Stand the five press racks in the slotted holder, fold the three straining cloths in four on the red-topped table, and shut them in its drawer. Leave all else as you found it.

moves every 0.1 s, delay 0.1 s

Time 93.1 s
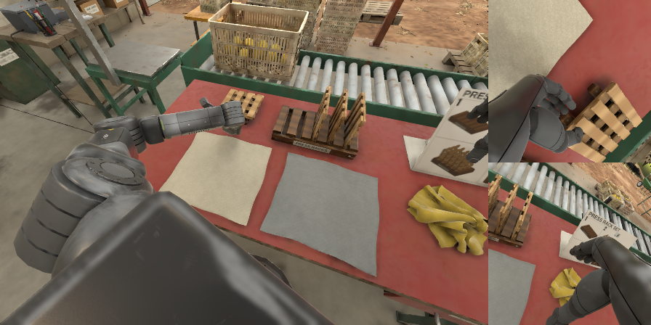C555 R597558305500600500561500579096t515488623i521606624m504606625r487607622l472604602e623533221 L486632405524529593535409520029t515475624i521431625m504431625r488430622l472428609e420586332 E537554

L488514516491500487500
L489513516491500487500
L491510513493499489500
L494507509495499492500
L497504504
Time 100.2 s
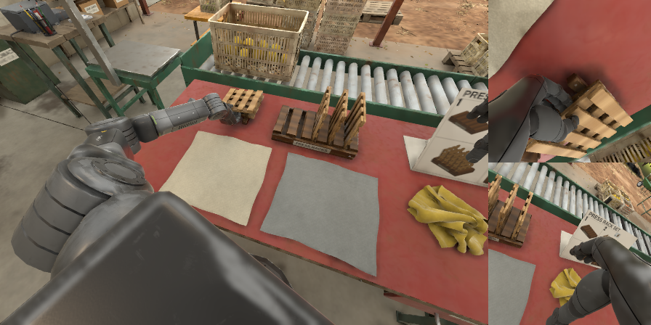C555 R597558305500600500561500579096t515488623i521606624m504606625r487607622l472604602e623533221 L484636422534517592506401516009t517457623i520432625m504433625r487435622l472437609e416586330 E537554

Ll500499500
hold
hold
L500490497502500499500
L500480496505499498500t503465478l500501500
L501470493508499500500
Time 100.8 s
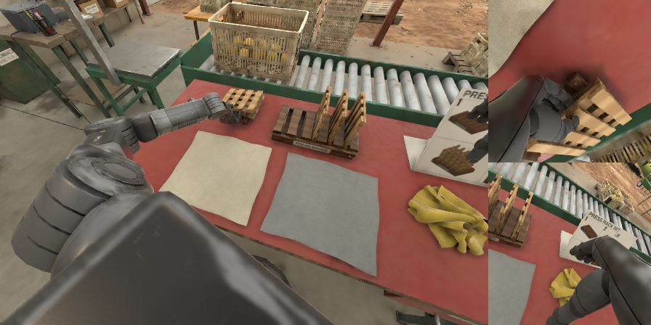C555 R597558305500600500561500579096t515488623i521606624m504606625r487607622l472604602e623533221 L484634421534515593505401514009t517457623i521432625m504434625r488436622l473436609e416586330 E537554

L503464490510499503500
L509461488511499508500
L514462486511499513500
L519466485511498515500
L521471484512498515500t501464477i500525490l500499500
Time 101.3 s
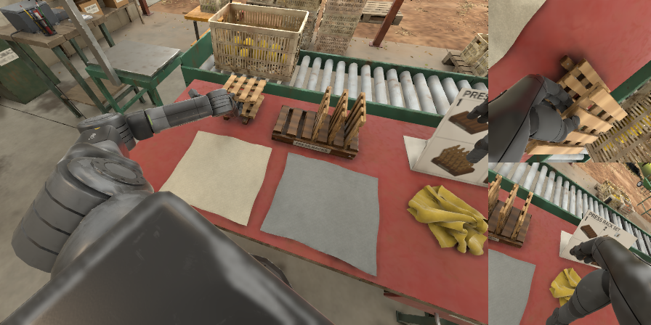C555 R597558305500600500561500579096t515488623i521606624m504606625r487607622l472604602e623533221 L487616416531504595518402498009t518457623i520432625m504434624r488437621l473437609e414583330 E537554

L521478485510498515500
L520482486509498516500
L519484486508498516500
L519486485508498516500i498523492m500510497r500505499l500501500
L520487486507498517500
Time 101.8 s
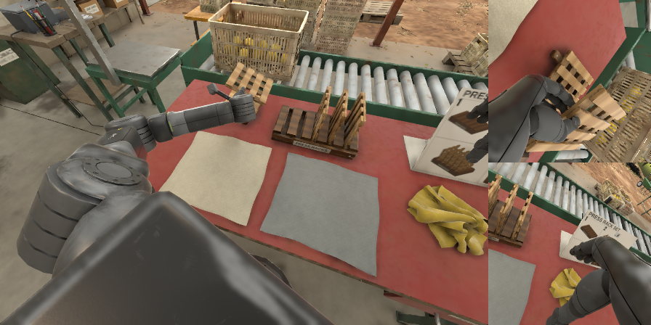C555 R597558305500600500561500579096t515488623i521606624m504606625r487607622l472604602e623533221 L497606409528498596545412485009t517459624i522434625m505435624r488437621l473436609e425588334 E537554

L521488486507498517500
L521489486507498517500
L522491486507498517500
L524492487507498516500
L525493487508498516500
